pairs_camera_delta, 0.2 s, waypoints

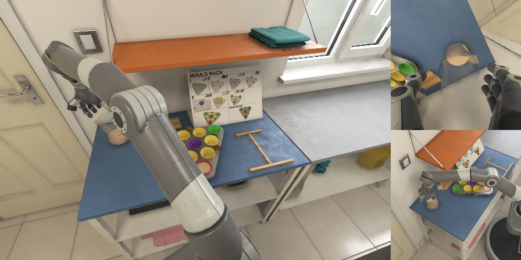R -400 -74 795, 9 56 82, -91 -28 30, 136, tips 0 -81 176, 30 78 178, 0 78 178, -30 78 178. Base. Head -31 42. Camera 1419, 0 -74 -67

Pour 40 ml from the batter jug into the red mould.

position x=+25 y=+8 z=-36 rotation rx=-0.1 ry=+0.2 rz=-0.1 thumb thumb_x=+0 thumb_y=-1 thumb_z=+1 index index_x=+0 index_y=+0 index_z=+0 middle middle_x=+0 middle_y=+0 middle_z=+0 ring ring_x=+0 ring_y=+0 ring_z=+0 | base forward=+0 left=+0 turn_left=+0.0 | head pan=+0.1 tilt=+0.0
